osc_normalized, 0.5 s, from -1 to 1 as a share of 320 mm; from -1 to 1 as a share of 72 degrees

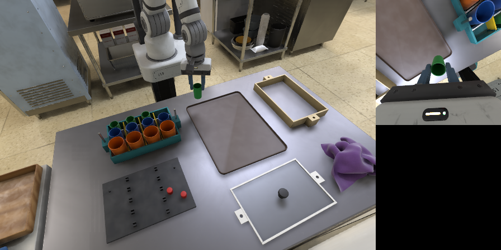R 394 65 143, 0 1 -100, -49 -87 -1, 36. Base. Camera 990 -162 649, -62 17 -76, 35 93 -7

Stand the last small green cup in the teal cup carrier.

[-0.035, -0.422, -0.021, 0.000, 0.000, 0.000, 0.58, 0.000, 0.000, 0.000]
